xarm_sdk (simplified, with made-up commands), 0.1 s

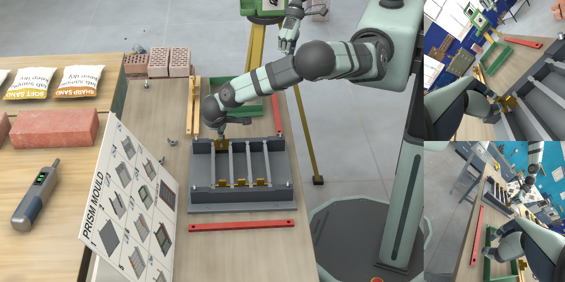R 342 1 149, 0 0 -100, 10 99 0, 8, tips 13 24 105, 13 54 105, 5 36 62, -8 34 55. L 419 401 85, 0 -4 -100, -45 89 -3, 0, tips 13 -32 104, 14 -46 105, 5 -38 53, -9 -36 47. Base. Camera -108 1526 1065, 34 -70 -63, -91 -41 -5
right.set_servo_cartesian([342.2, 0.5, 149.0, 179.9, 0.1, 174.2])
right.set_gripper_position(89)
right.move_thumb(12.9, 24.3, 104.9)
right.move_index(12.9, 54.3, 105.3)
right.move_middle(5.5, 36.4, 62.3)
right.move_ring(-8.3, 33.9, 55.2)
left.set_servo_cartesian([419.0, 400.9, 85.0, -178.0, -0.8, -153.2])
left.set_gripper_position(0)
left.move_thumb(12.7, -32.2, 103.8)
left.move_index(13.7, -45.8, 105.0)
left.move_middle(5.4, -38.1, 52.6)
left.move_ring(-8.5, -35.7, 46.9)
base.move(0.0, 0.0, 0.0)

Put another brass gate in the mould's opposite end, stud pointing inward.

right.set_servo_cartesian([342.1, 0.5, 149.0, 179.9, 0.2, 174.2])
right.set_gripper_position(87)
right.move_thumb(12.9, 24.4, 104.9)
right.move_index(12.7, 54.1, 105.3)
right.move_middle(5.4, 36.4, 62.4)
right.move_ring(-8.3, 33.9, 55.3)
left.set_servo_cartesian([418.2, 400.9, 67.0, -178.1, -0.5, -153.0])
left.set_gripper_position(5)
left.move_thumb(15.7, -42.2, 100.8)
left.move_index(15.7, -35.2, 100.8)
left.move_middle(5.3, -38.0, 52.4)
left.move_ring(-8.5, -36.7, 46.9)
